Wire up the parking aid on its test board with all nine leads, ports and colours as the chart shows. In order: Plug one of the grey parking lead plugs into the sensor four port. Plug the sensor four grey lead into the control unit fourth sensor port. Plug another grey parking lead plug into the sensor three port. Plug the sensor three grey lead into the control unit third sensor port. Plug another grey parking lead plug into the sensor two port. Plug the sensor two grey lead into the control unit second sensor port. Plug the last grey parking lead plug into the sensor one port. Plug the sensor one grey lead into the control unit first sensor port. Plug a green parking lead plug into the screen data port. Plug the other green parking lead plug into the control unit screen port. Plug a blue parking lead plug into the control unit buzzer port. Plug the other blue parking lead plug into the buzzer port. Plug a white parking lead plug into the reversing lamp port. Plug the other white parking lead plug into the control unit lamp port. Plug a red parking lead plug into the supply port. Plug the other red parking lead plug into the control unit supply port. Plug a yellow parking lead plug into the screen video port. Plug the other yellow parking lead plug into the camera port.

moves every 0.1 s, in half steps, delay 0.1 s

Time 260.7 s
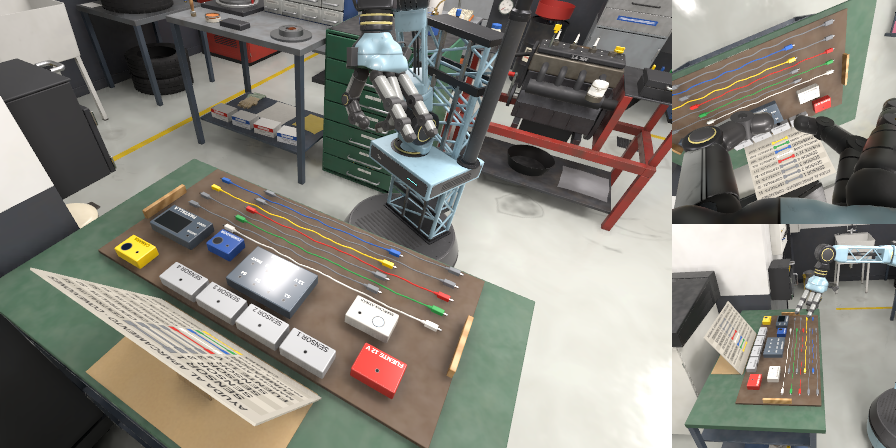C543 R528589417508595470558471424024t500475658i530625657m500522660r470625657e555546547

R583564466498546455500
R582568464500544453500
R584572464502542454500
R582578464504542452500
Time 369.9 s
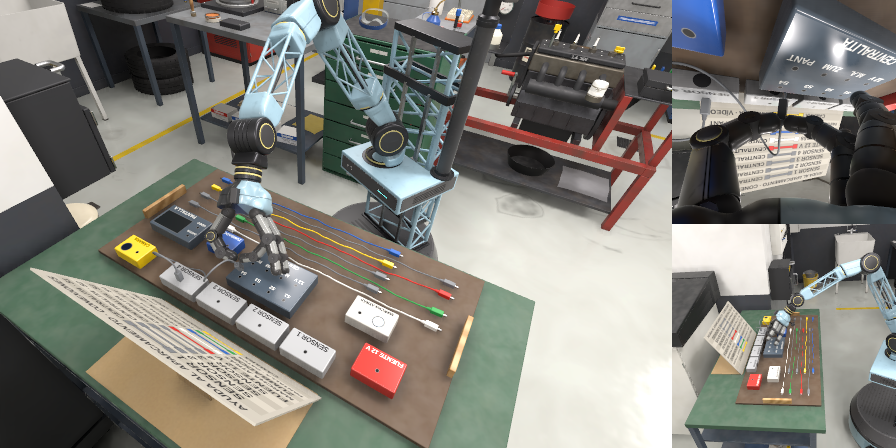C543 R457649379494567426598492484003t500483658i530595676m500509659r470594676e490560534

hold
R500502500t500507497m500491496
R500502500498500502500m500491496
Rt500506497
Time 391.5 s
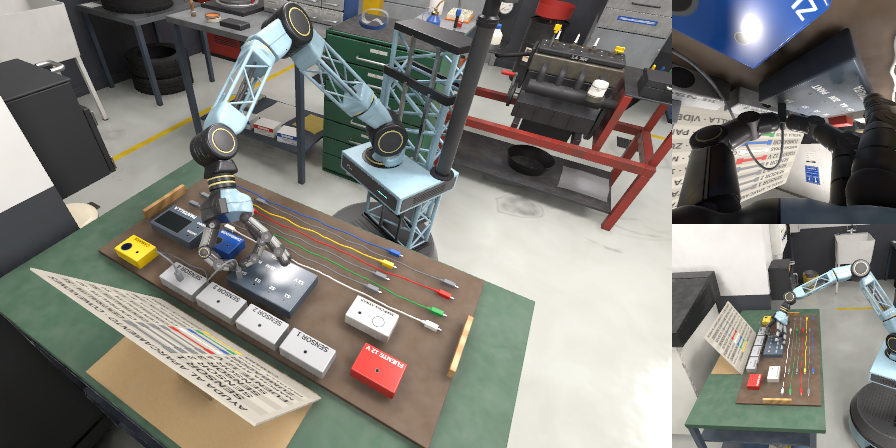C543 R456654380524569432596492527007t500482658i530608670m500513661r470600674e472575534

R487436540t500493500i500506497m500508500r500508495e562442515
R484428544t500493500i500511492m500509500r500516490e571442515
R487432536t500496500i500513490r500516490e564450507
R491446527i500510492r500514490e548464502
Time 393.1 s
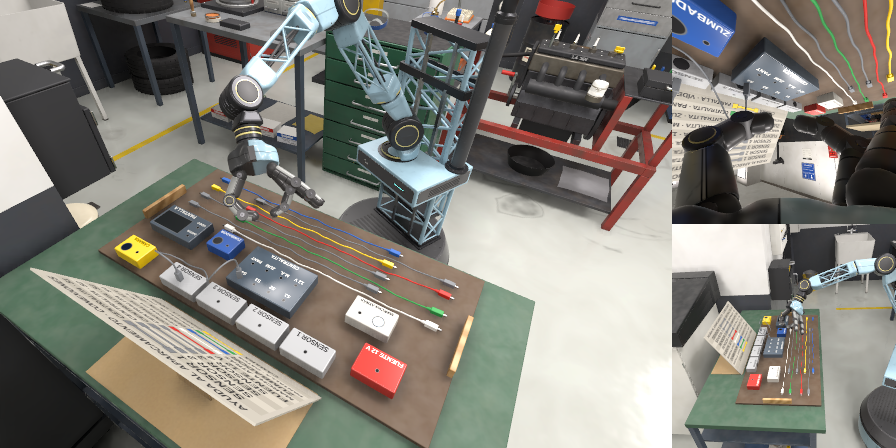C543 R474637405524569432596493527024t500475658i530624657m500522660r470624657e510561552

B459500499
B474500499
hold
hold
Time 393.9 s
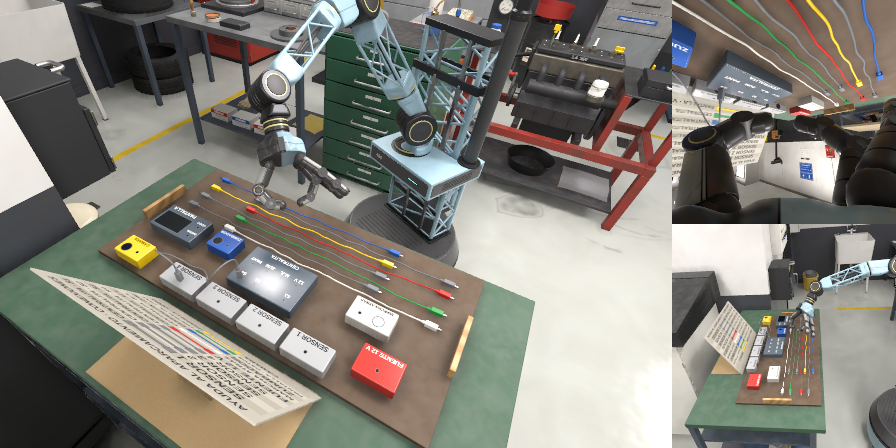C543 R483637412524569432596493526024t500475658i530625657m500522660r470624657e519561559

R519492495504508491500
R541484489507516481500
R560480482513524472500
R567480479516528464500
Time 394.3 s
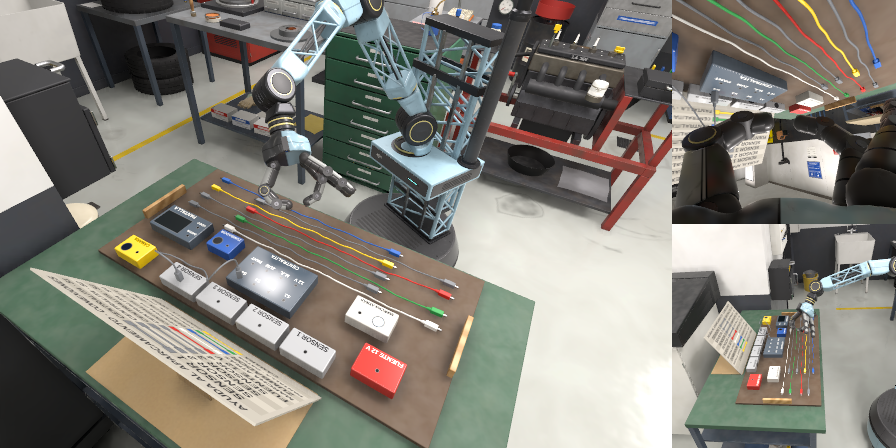C543 R490634410525570433597480516024t500475658i530625657m500522660r470624657e524558556

R573484476520534457500
R577486477522536455500
R577490477524538454500
R577492477524538454500
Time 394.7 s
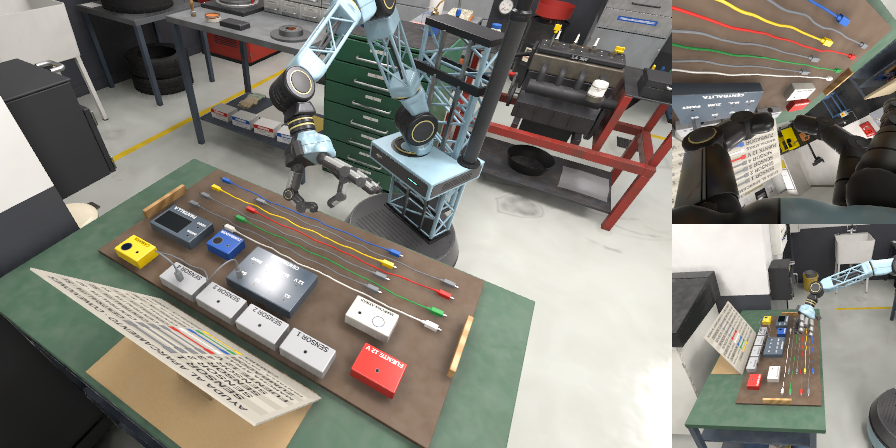C543 R506631405531571436586450487024t500475658i530625657m500522660r470624657e532555551

R575496477524538454500
R575496477526538456500
R575496479528540456500
R575498479528540456500
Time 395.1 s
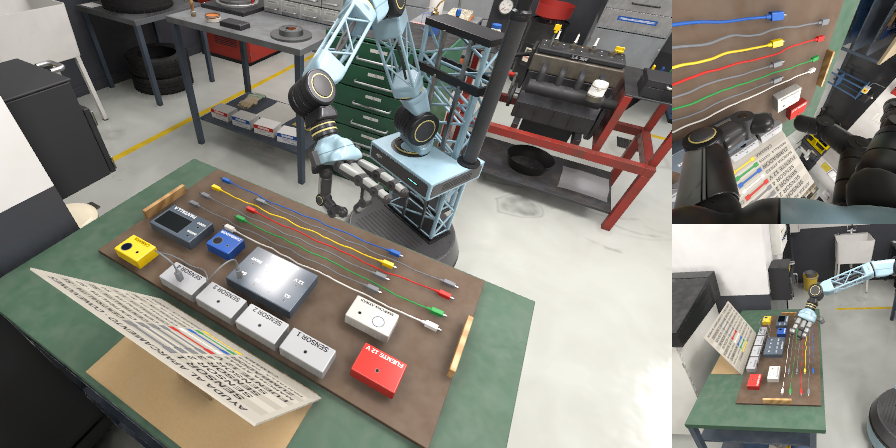C543 R522630400537571440557432454024t500475658i530625657m500522660r470624657e539553546

R573498478528538456500
R573500478528538456500
R573504478530538459500
R575506479532538459500
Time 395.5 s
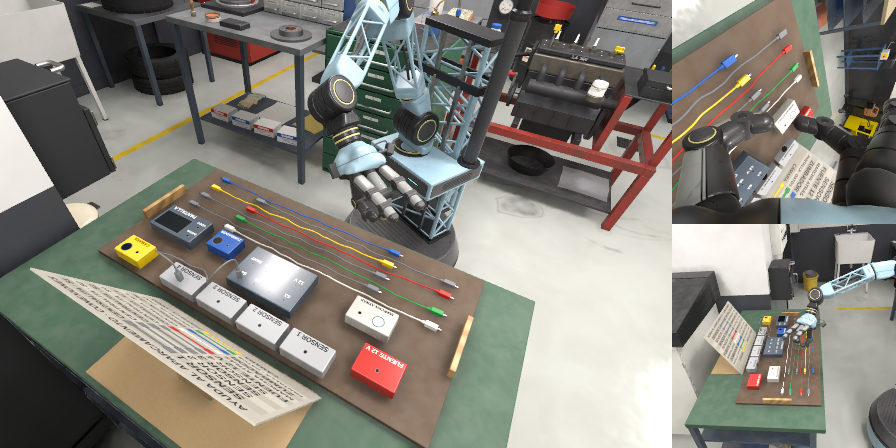C543 R537630396543571444519432429024t500475658i530625657m500522660r470624657e544552541

R575512477532538459500
R577516477532540459500
R579522477533540461500
R581532476535538462500
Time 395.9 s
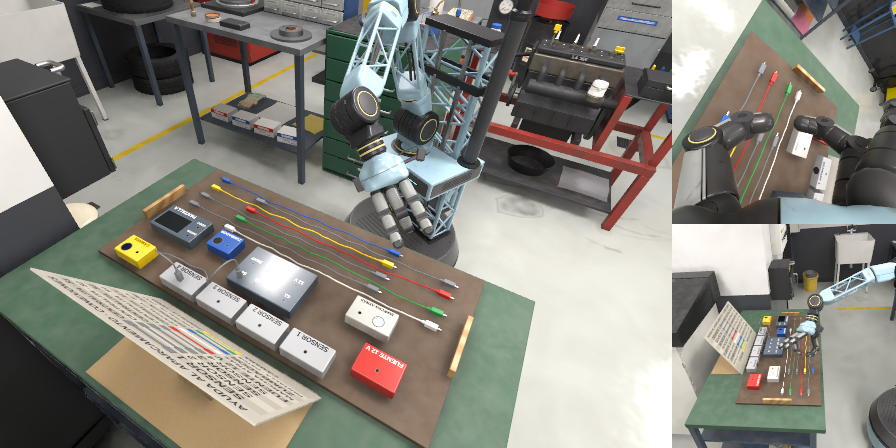C543 R553634391548570448479452415024t500475658i530625657m500522660r470624657e548553535

R586548475535536462500
R588564475533536465500
R577576479525528472500
R560578482518520481500
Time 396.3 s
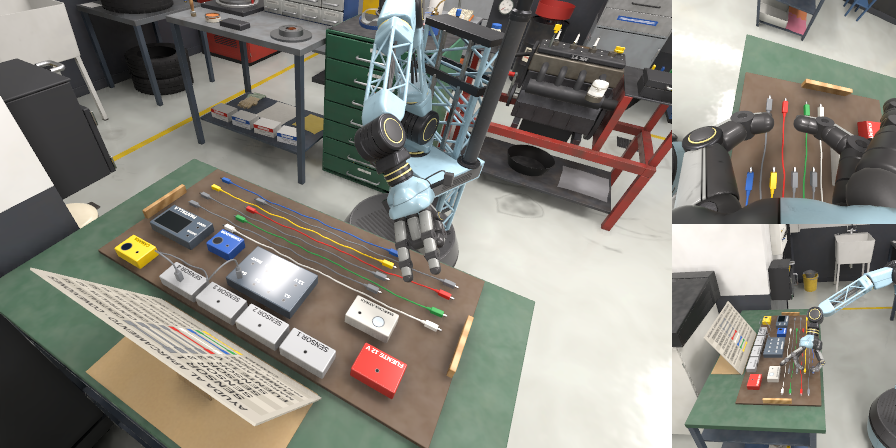C543 R571646386554569452449481416024t500475658i530625657m500522660r470624657e549556526

R539566489510512490500
R527550495505506495500
R513528498
R502512498
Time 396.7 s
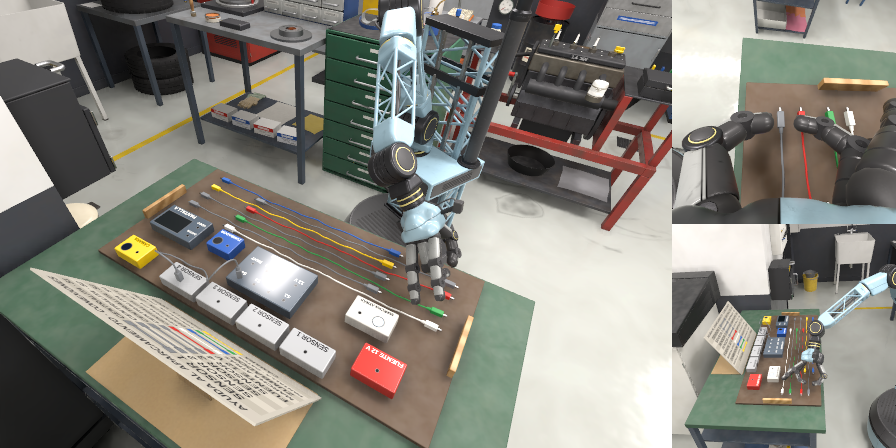C543 R577657384555569453444488418024t500475658i530625657m500522660r470624657e548559521

hold
hold
hold
R498516500
R498534502
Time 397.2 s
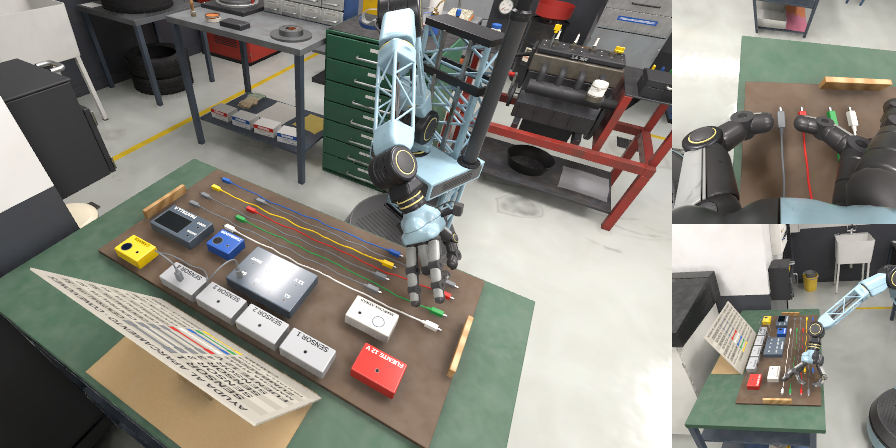C543 R577658384555569452444488418024t500475658i530625657m500522660r470624657e548559521

R498542502500498500500
R498534502
R498520500
R500508500
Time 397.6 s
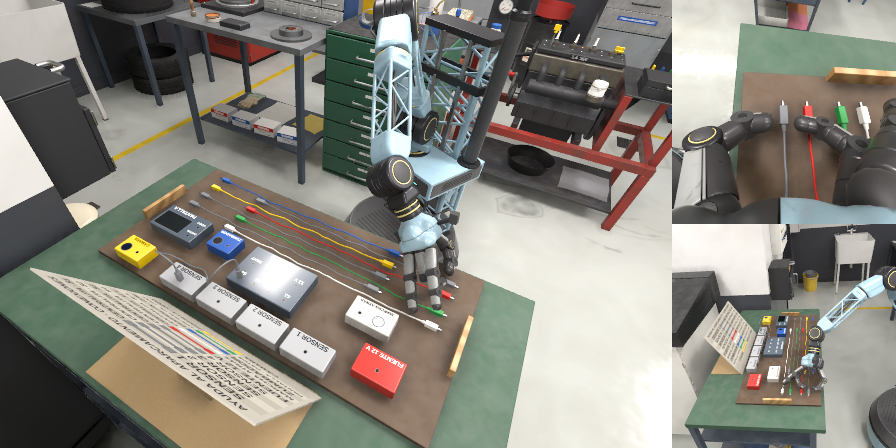C543 R577665384555569453445488418024t500475658i530625657m500522660r470624657e545562518

hold
hold
hold
Rt500504500m500497500
Rt500505500m500495500
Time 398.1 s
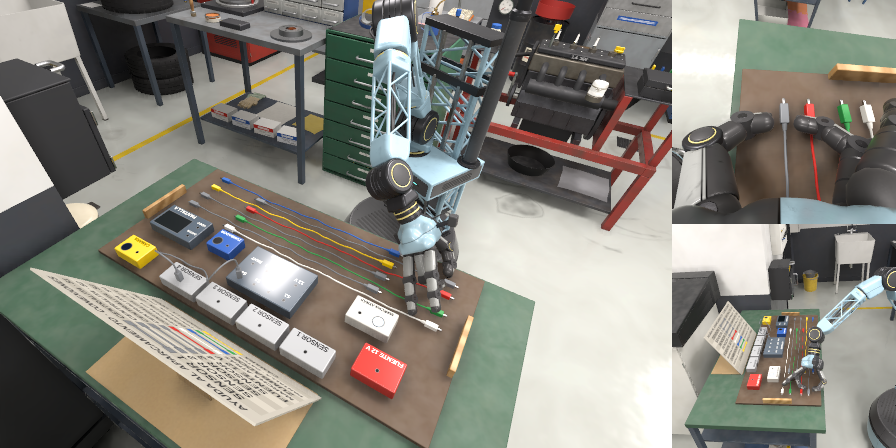C543 R577666384555569453445488418023t500476658i530625657m500522660r470624657e545562518

Rt500505500
Rt500504500m500495500
Rt500503500m500495500
Rt500503500m500495500
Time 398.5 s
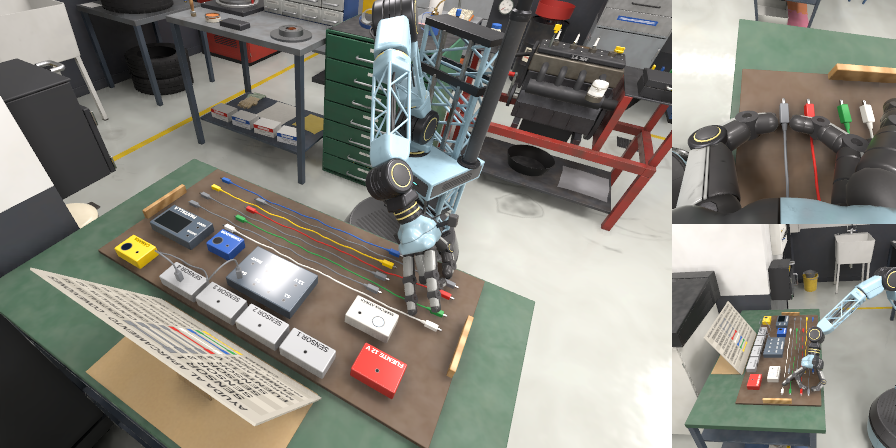C543 R577666384555569453445488418011t500481658i530625657m500516660r470624657e545562518

Rt500504500m500495500
Rt500504499m500499500
Rt500501498i500500501m500497498
Rt500506495i500496504m500488493r500495505
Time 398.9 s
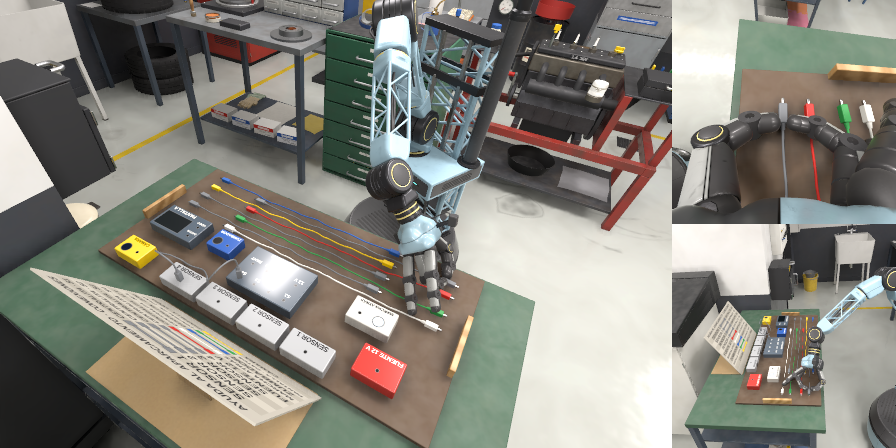C543 R577666384555569453445488418007t500484658i530625657m500514660r470624657e545562518

Rt500510493i500493506m500481488r500493506
Rt500513492i500493506m500479487r500493506
R500496500i500492506m500479487r500490508
R502492500500500500500t500514491i500492506m500478486r500491507
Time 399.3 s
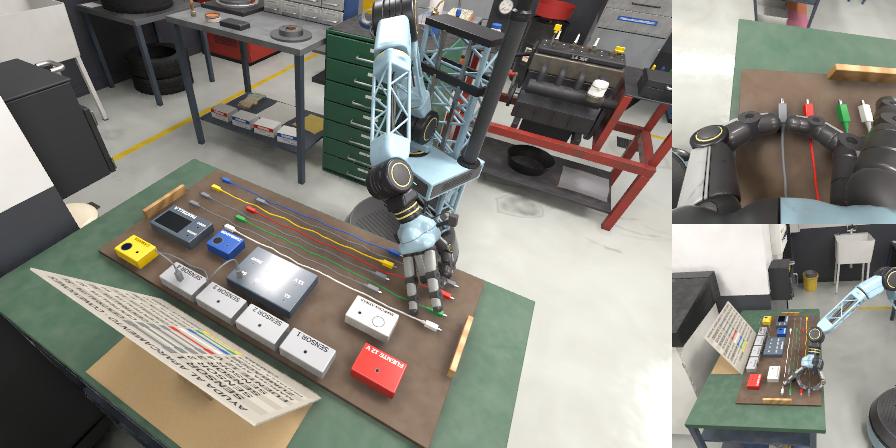C543 R576665384555569452445487418005t500483658i530617663m500512659r470617663e545562518

R504484501t500516490i500492506m500477485r500492506
R504476499i500492505r500494504
R502470498t500515491i500492505m500478486
R502468498t500511493i500492505m500483490r500498501
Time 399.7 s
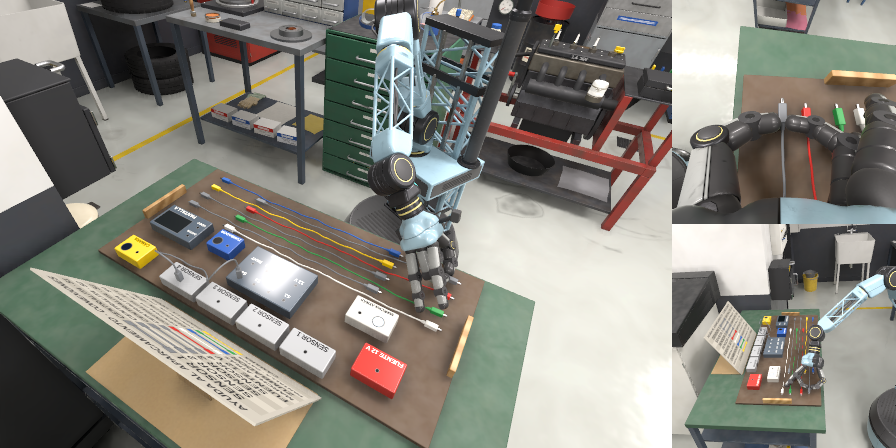C543 R577661384555569452444487418005t500484658i530607670m500512660r470606672e547560520

R502472498t500508496i500492505m500488494
R502480498t500507496i500493503
R500488500i500497501
Ri500498501r500505497
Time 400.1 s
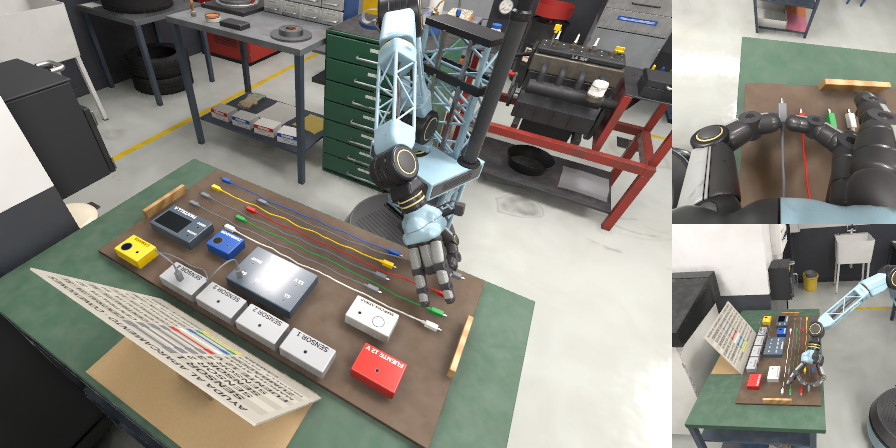C543 R578657384555569453445487418005t500484658i530598675m500512660r470602674e548559521

R500496500i500496501m500489494
hold
hold
hold
R511476494
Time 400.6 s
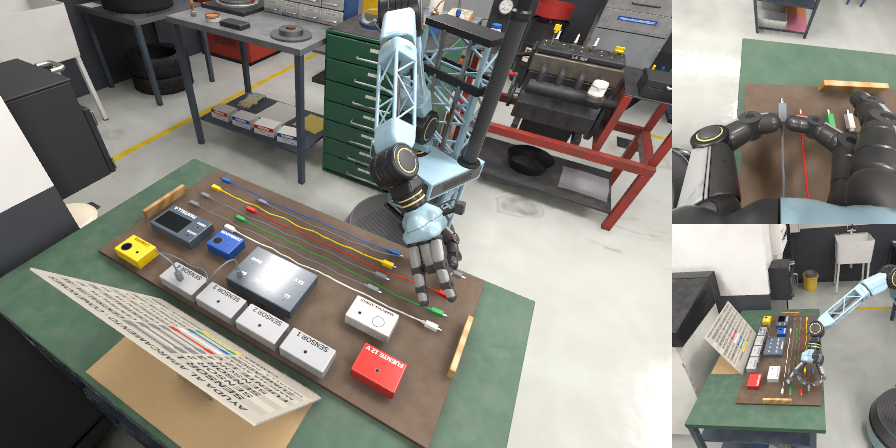C543 R578656384555569453445487418005t500484658i530594676m500512660r470607671e548559521

R519452487497498504500
R510436477489490514500t500508495i500501500m500487493r500501499
R484440473481482527500
R442444471473474536500t500509494m500486492e509494506
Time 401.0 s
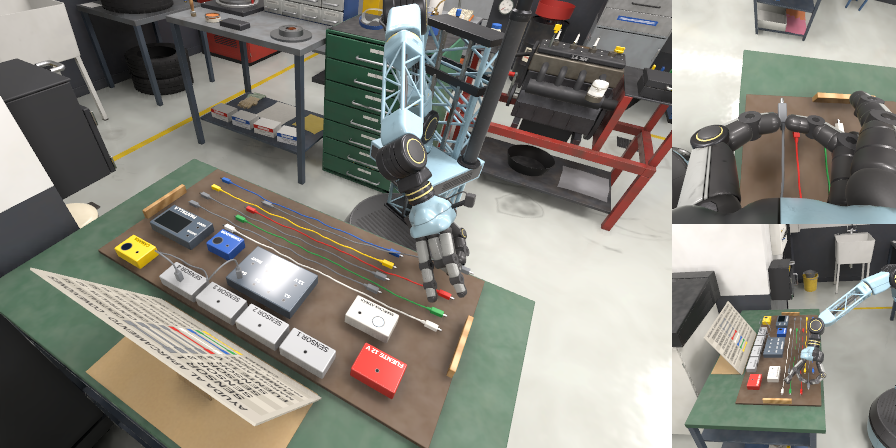C543 R579647380552570452449480416005t500484658i530595676m500512660r470606672e552557522

R407446477468470543500t500511494m500484491
R381452481467468547500t500512493m500482489
R373456484469466549500t500514491m500479487
R373460486473466550500t500515490m500477485
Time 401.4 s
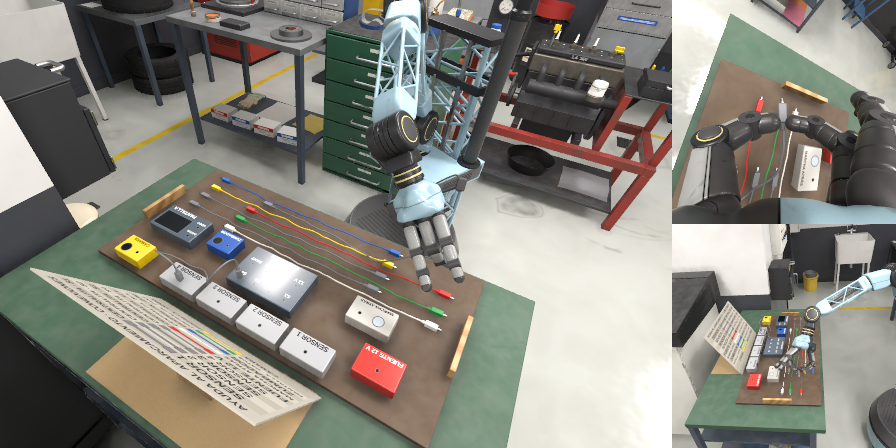C543 R559636376541574446479450416005t500484658i530595676m500512660r470603673e549557524

R371464485475466550500t500516490m500476484
R371468485475466550500
R369474483477466551500
R371476485479466551500
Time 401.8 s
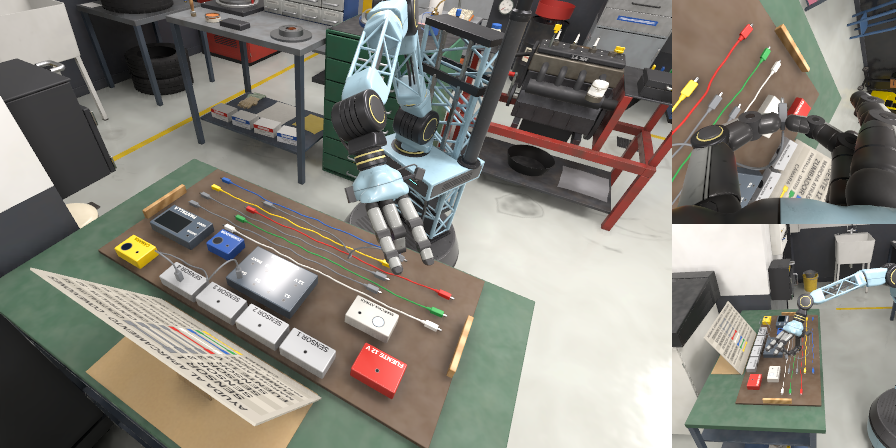C543 R532629372528576441521435427005t500484658i530595676m500512660r470603673e542560524

R375480486480466553500
R373486486480466553500
R371492485482468554500
R369498483484468556500
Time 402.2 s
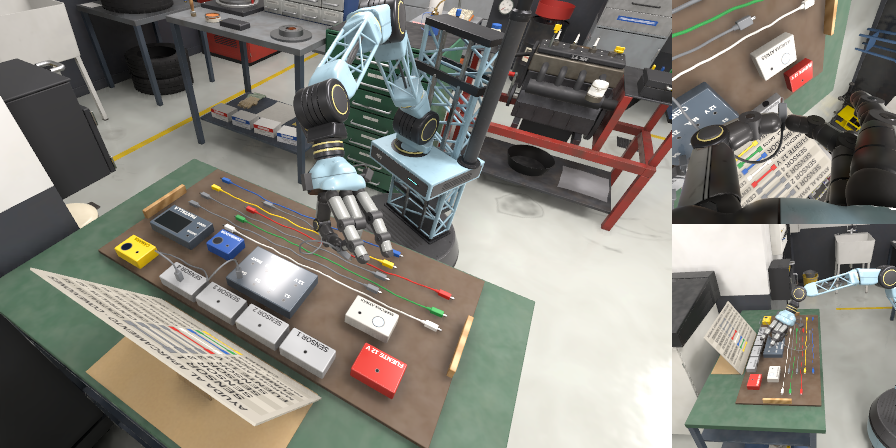C543 R505626369515575436561442446005t500484658i530595676m500512660r470603673e532566522

R371502483486468556500
R371516483488468555500
R367530485491470551500
R373550486494476546500
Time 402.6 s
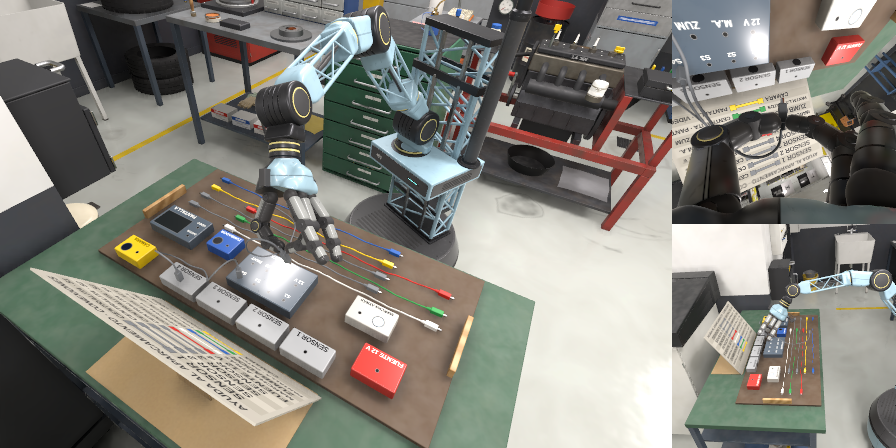C543 R481626366503573432587465466005t500484658i530595676m500512660r470603673e524572520

R382564487495480538500
R403574487495486528500
R425576489497492518500
R448564493
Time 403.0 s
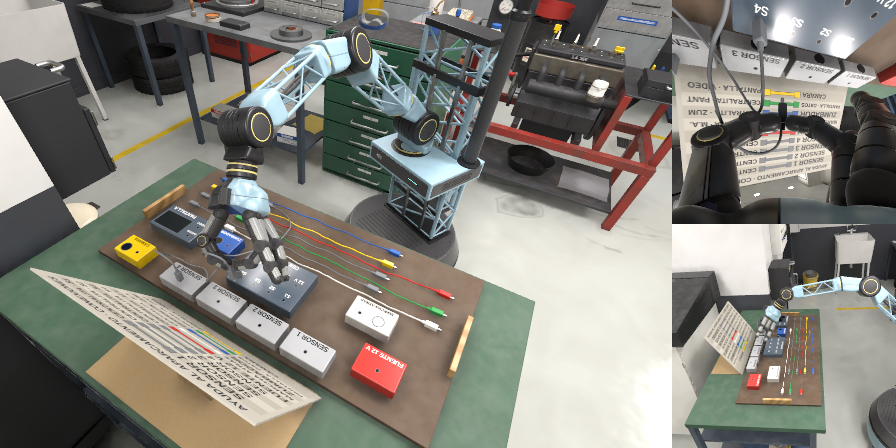C543 R455641363494571430598491483005t500484658i530595676m500512660r470603673e510587515

R468548496497500504500
R484528499i500499500m500477485
R496512499t500512493i500497501m500482489r500503498
Rt500508495i500496502m500487493
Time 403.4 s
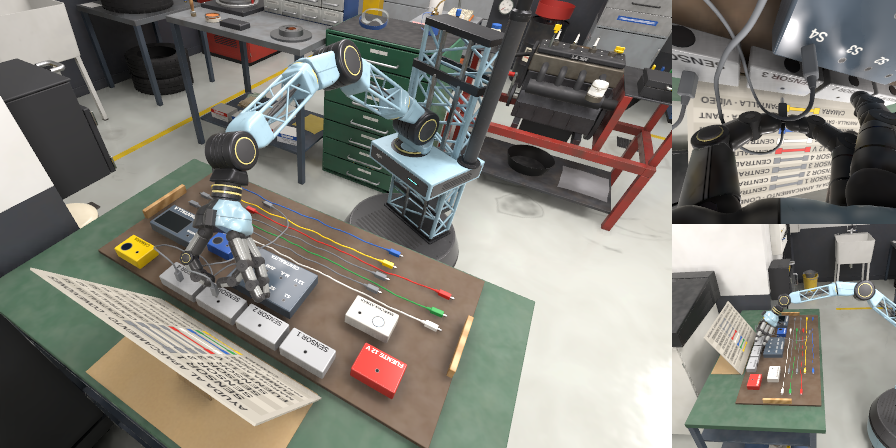C543 R448650362493570429598493484005t500484658i530594676m500512660r470603673e507591514

Ri500499501
Ri500501500r500504497
Rr500505497
hold
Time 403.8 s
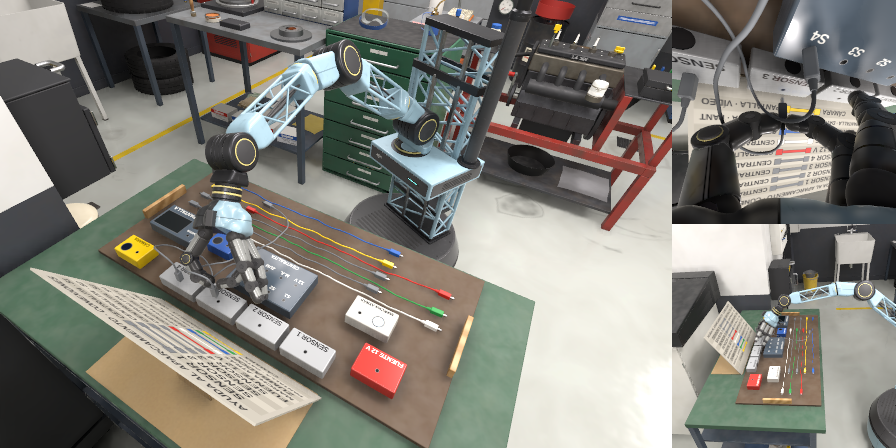C543 R448649362493570429598493483004t500484658i530593677m500512660r470602674e507591514

hold
hold
Ri500515492r500506496
hold
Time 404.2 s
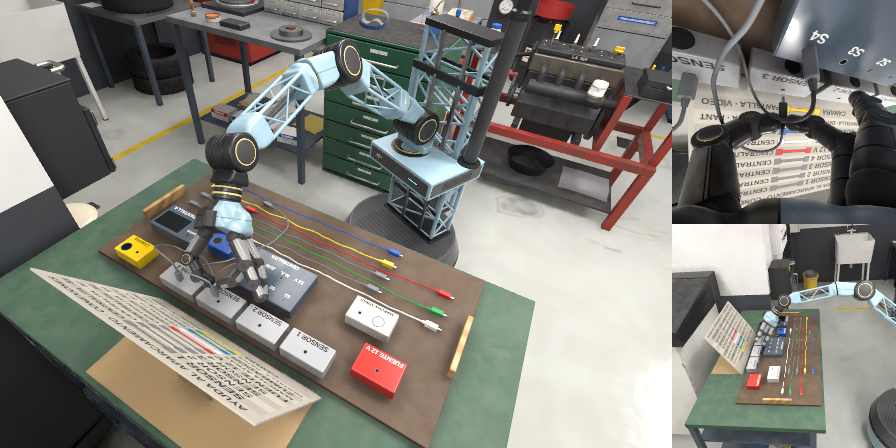C543 R449649362493570429598493483004t500484658i530594677m500512660r470607671e507591514

Ri500515492r500505496
Ri500514491r500505496
Ri500514490r500505496
Ri500513490
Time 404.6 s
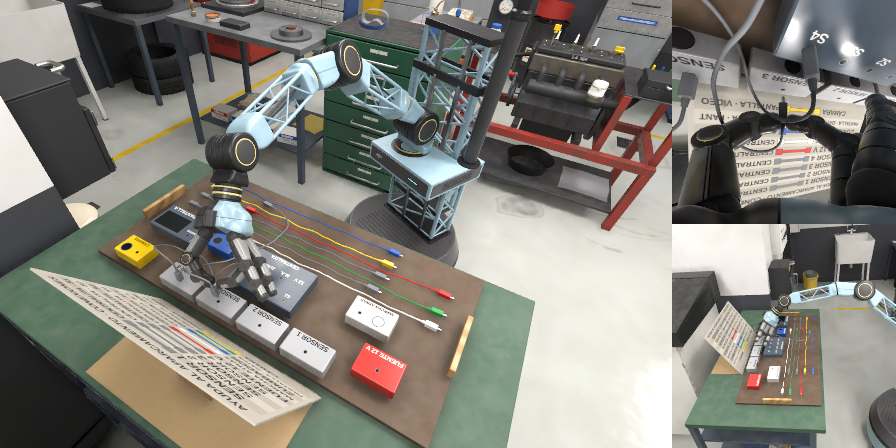C543 R449649362493570429598493483004t500484658i530612667m500512660r470610669e507591514

Ri500510492
Rr500506496
hold
hold
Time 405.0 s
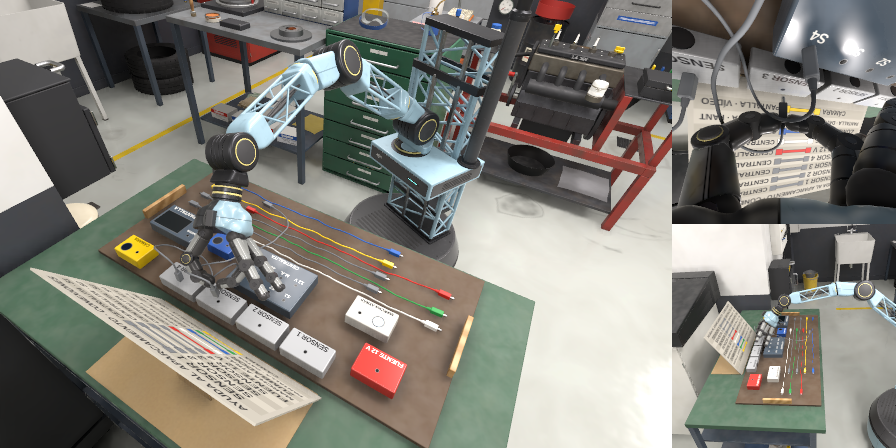C543 R449649362493570429598493483004t500484658i530625657m500512660r470615665e507591514

R502506500489500506500
R504512501480500511500
R502514502482500509500
R502514500
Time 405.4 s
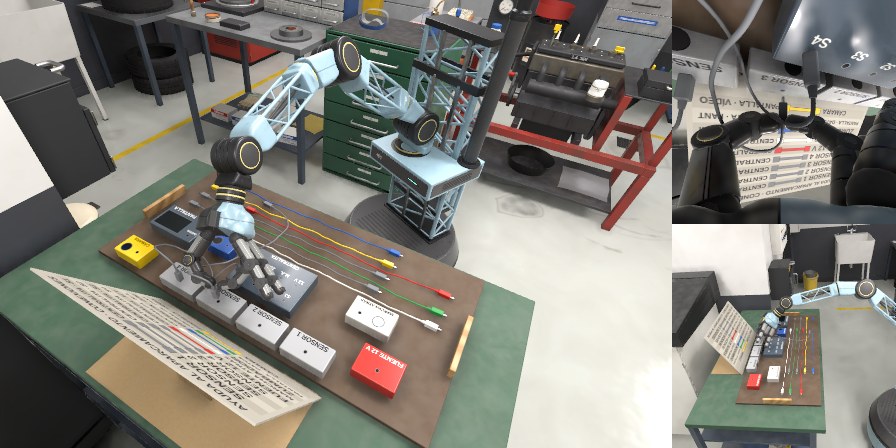C543 R449650362490565424599496483004t500484658i530625657m500512660r470617663e506590518

R500514500
R502512500
R500508500
hold
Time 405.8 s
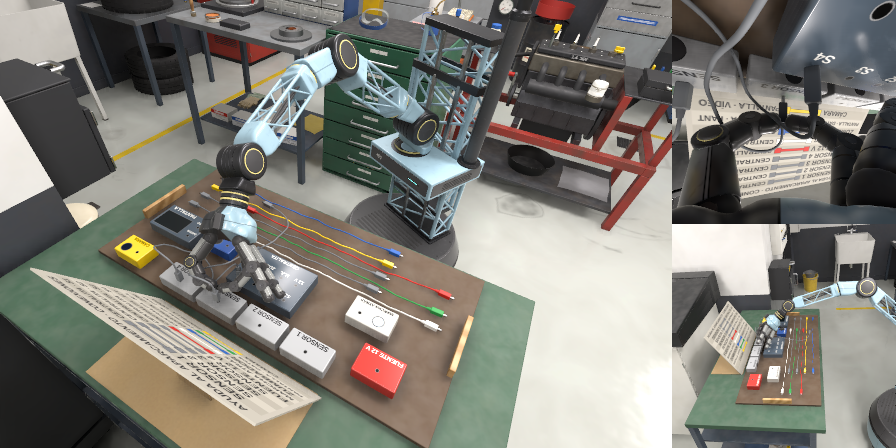C543 R449653362489562422599497484004t500484658i530625657m500512660r470617663e504590520

hold
R500500500
R500498500502500498500
R498496500509500495500
R496496497516498493500e518510465
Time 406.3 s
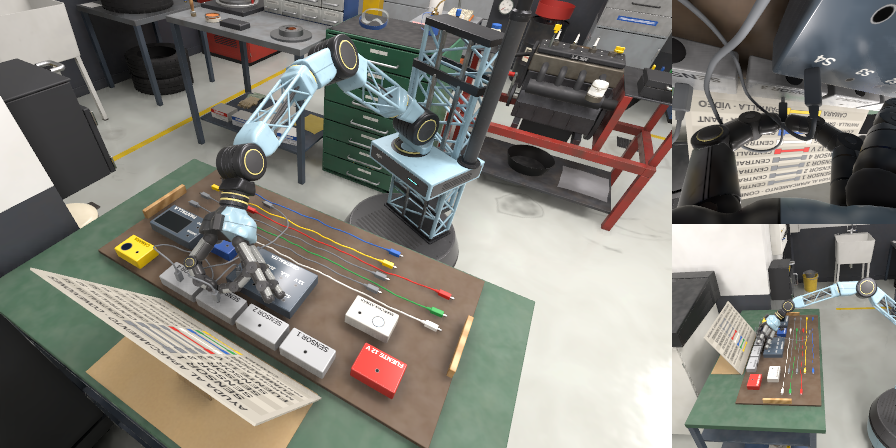C543 R449653362489563423599496484004t500484658i530625657m500512660r470617663e505590518

R498500498513500494500
R500506500
R500506502
hold
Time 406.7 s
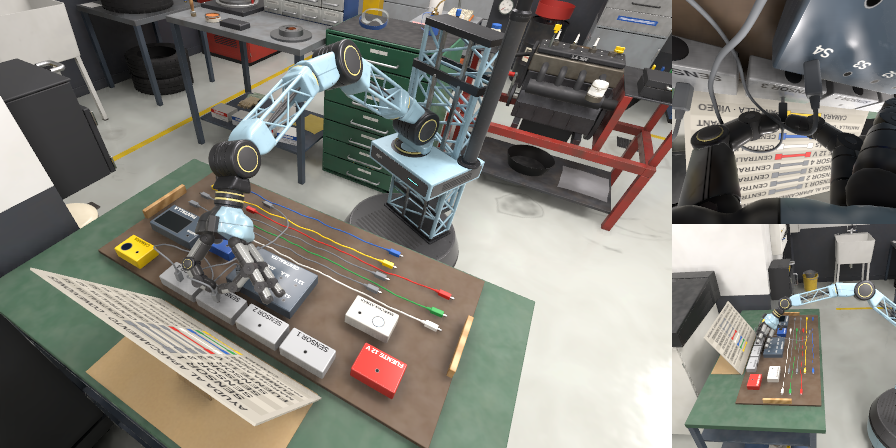C543 R448653362492568427598494483004t500484658i530625657m500512660r470617663e507591515

hold
hold
Rt500504498i500499501m500495497r500506495
R500504500t500507496i500496504m500489494r500501499
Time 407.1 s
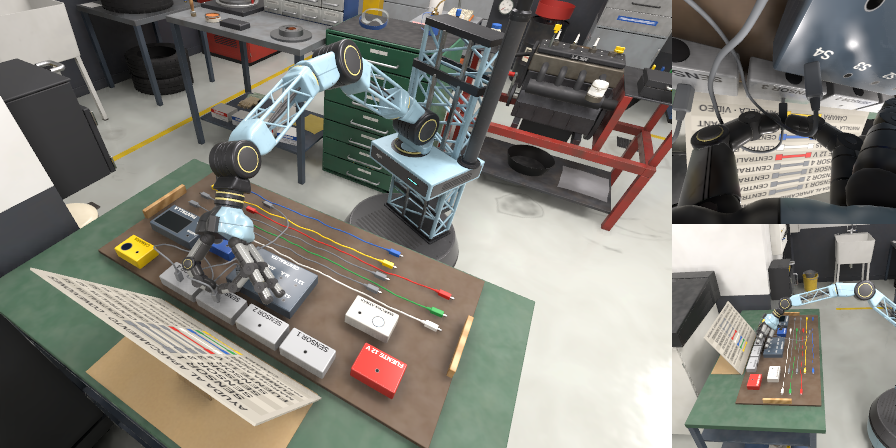C543 R448653362492568427598494483004t500484658i530625657m500512660r470618663e507591514

R500506500t500511494i500493506m500483490r500497502
R500508500t500514492i500491507m500478486r500492506
R500514500t500516490i500492506m500476484r500492506
R502518500i500492506m500475483r500492505
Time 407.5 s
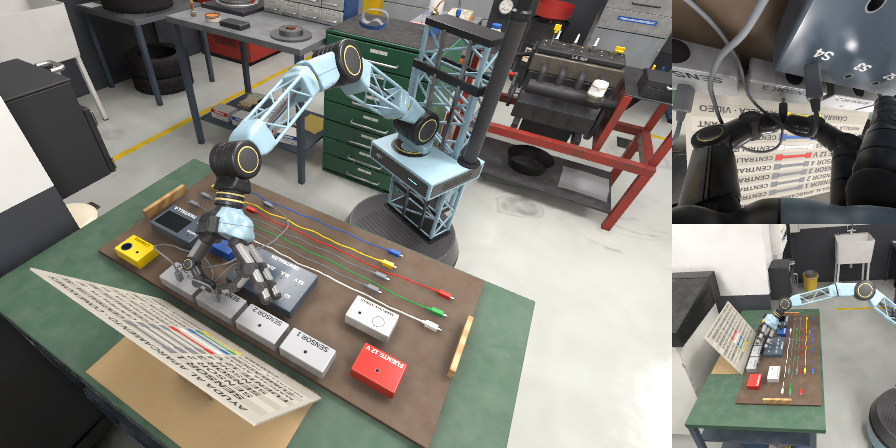C543 R448653362491568427598495483004t500484658i530615665m500512660r470613666e507591515

R502524498i500492505r500492505
R502526498i500492505r500492505
Rt500516490i500492505r500492505
R500522498i500492505r500492504
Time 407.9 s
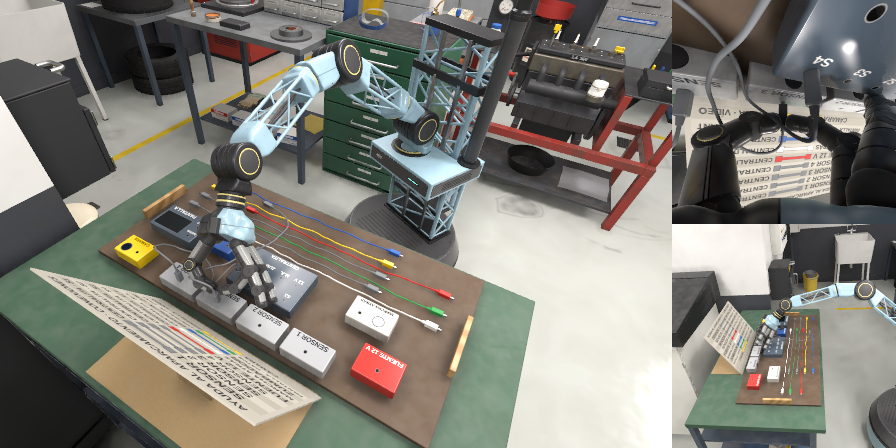C543 R449655362491568427598494483005t500484658i530608669m500512660r470603672e507591515

R500522498502498500500
Ri500493504r500496502
Rr500496502
hold
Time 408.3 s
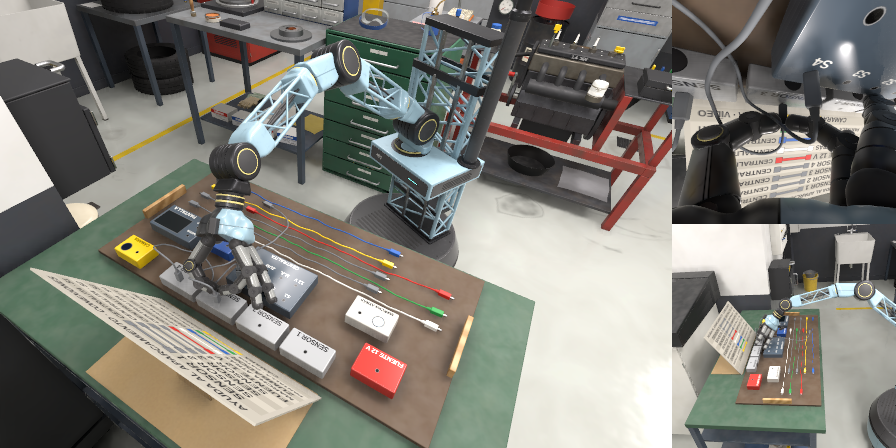C543 R449655362493568427598493483004t500484658i530608670m500512660r470598675e506592515

R500518498i500494503
R500510498t500511493i500499500m500482488r500507496
R500504498t500502497i500509494m500495495r500517491
Rt500496500i500511492m500505499r500521487
R500502498t500495500i500512491m500507500r500518488
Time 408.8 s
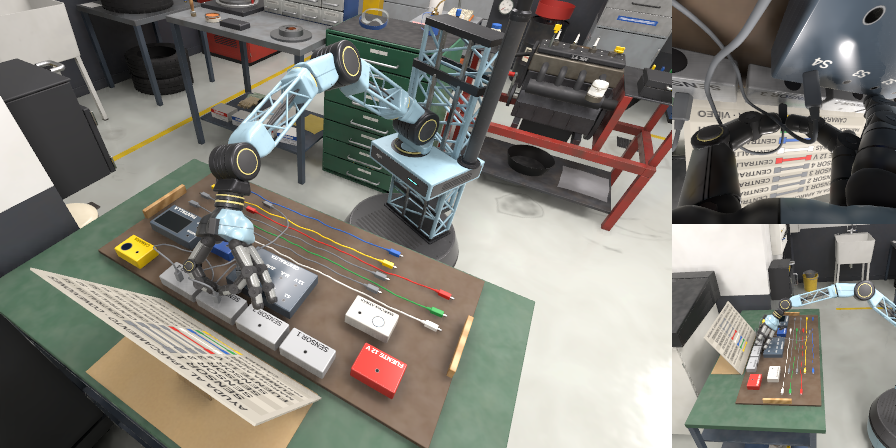C543 R449655362493568427598493484005t500484657i530613667m500512660r470607670e506592515

R501496496502500502500t500494501i500511490m500508501r500513490
R499488494504500501500i500508493m500504501r500509493
R499486492t500497500i500504497m500501500
R499486494504500499500t500499500m500499500
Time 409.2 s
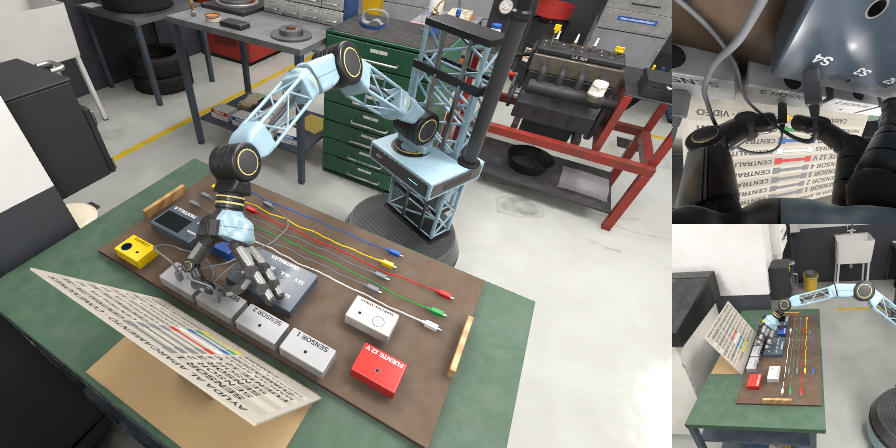C543 R449654361492569428599494484017t500479658i530624657m500519660r470623659e507592513

Rt500501500r500502498
R500496498502500500500
hold
Rr500503497
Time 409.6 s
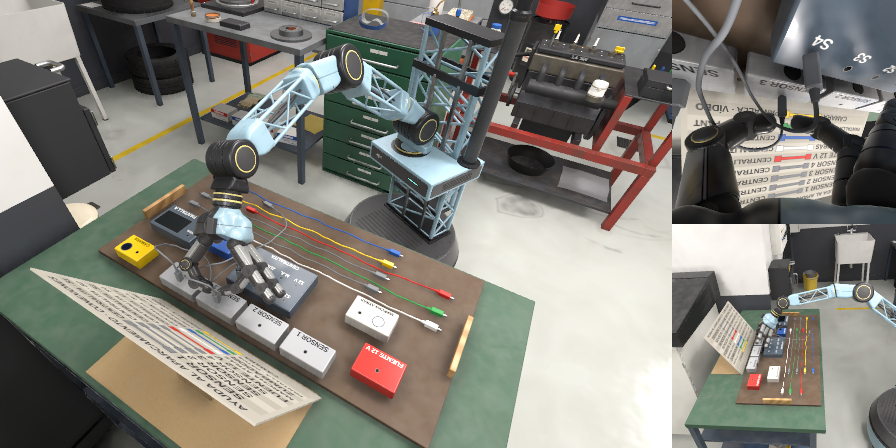C543 R449653361493571430598494484016t500479658i530625656m500518660r470623659e508593511

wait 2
Rt500503500m500497500r500502498
Rt500505500m500495500
Rm500495500
Rt500504500m500495500
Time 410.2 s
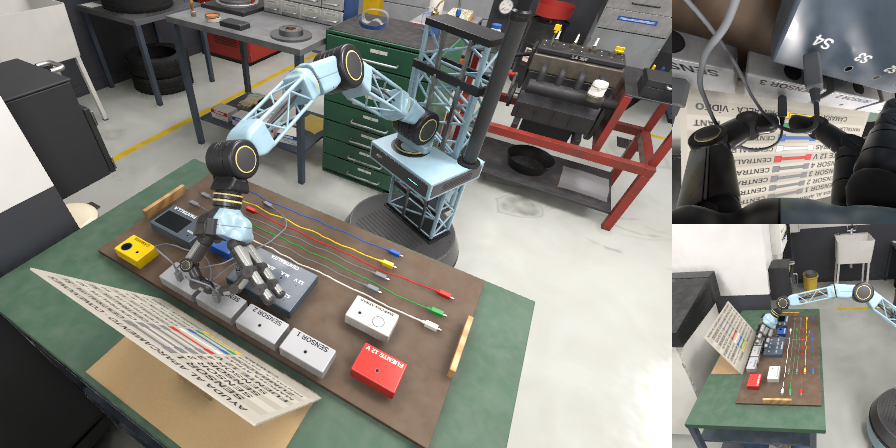C543 R449653360492571430599494484008t500483658i530625657m500514660r470621660e508593511

Rt500499500m500495500
Rt500498500m500495500
Rt500502499i500499501m500496498
Rt500509495i500496503m500487492r500500499
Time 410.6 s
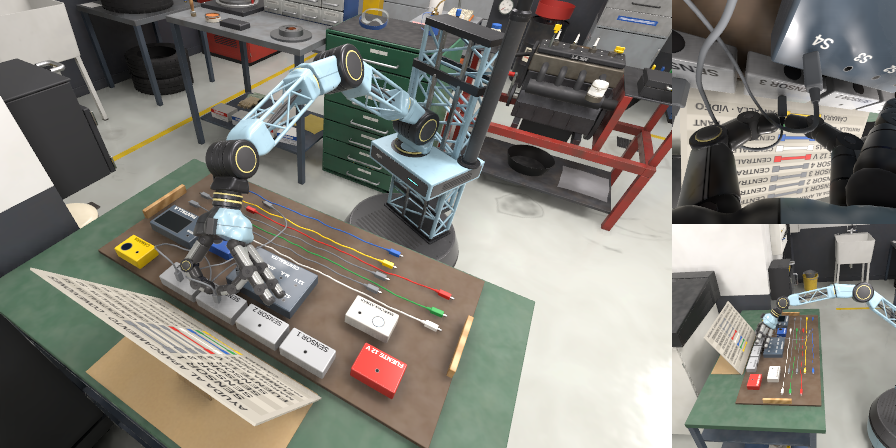C543 R449653360492571430599494484005t500482658i530625657m500510661r470621660e508593511

Rt500516491i500493506m500479485r500496503
Rt500517490i500493506m500476483r500493505
Rt500517490i500492506r500494504
Rt500517490i500492506r500497502
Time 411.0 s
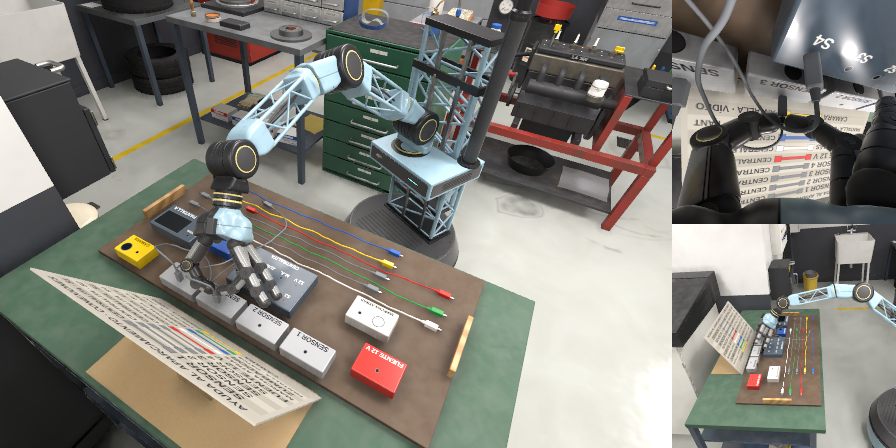C543 R449653360492571430598494484004t500484658i530617664m500511661r470609669e508593511

Ri500492506m500475482r500499500
Rt500517489i500492505
hold
hold
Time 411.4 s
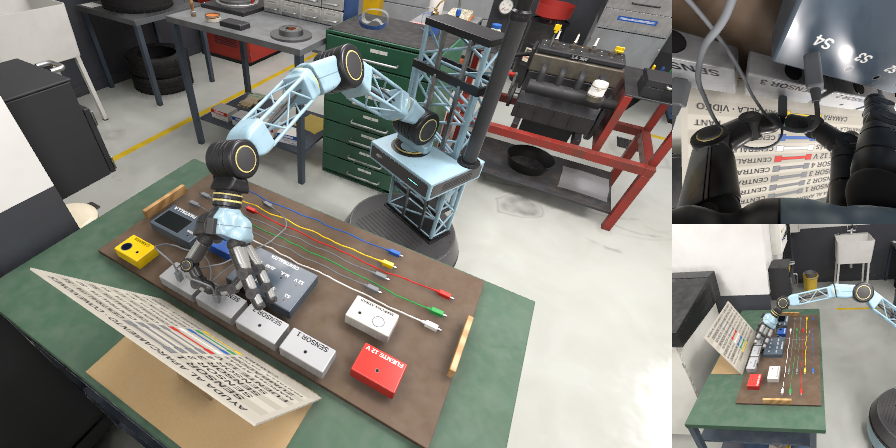C543 R449653361492571430599494484004t500484658i530607670m500511661r470603673e508593511

Ri500513490m500474482r500506496
Ri500514490
Ri500514490
Ri500509492r500506496
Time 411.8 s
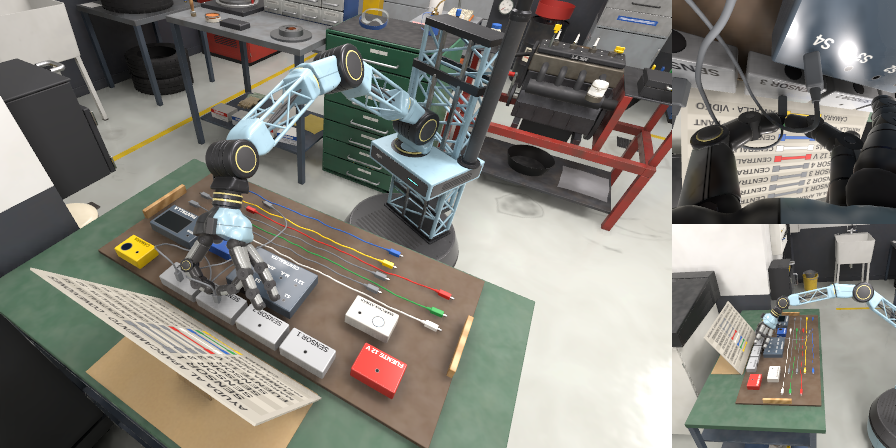C543 R449653361492571430599494484004t500484658i530620661m500511661r470604673e508593511

Ri500507494
Rr500506496
Rr500506496
hold
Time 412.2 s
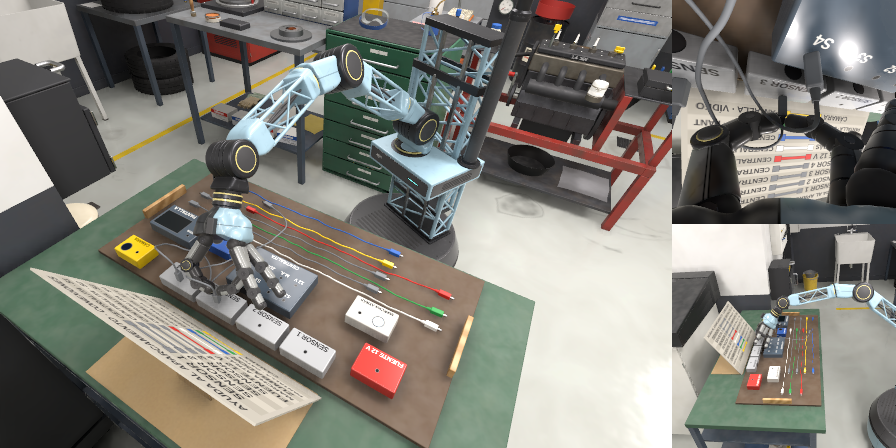C543 R449652361492571430599494484004t500484658i530627655m500511661r470607671e508593511

hold
R500504498
R498508498
R498512498
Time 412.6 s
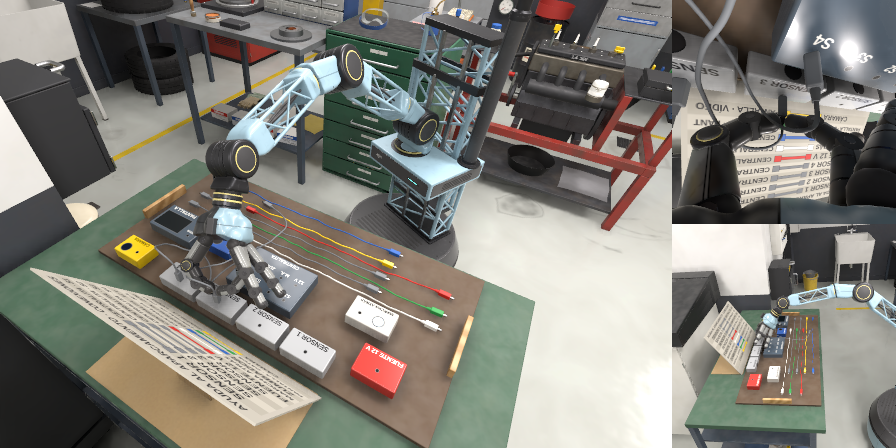C543 R449653360492571430599495484004t500484658i530627655m500511661r470609670e508593511

R498516498
R500520498
R500522498
hold
